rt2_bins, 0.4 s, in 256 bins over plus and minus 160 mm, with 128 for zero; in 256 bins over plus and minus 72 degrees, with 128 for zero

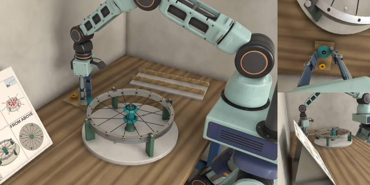R 649 31 40, 0 0 -100, -34 94 0, 50. Base. Camera -100 918 752, 42 -75 -51, -86 -50 3

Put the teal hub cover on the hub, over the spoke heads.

0 124 129 153 128 128 130 180 128 128 128
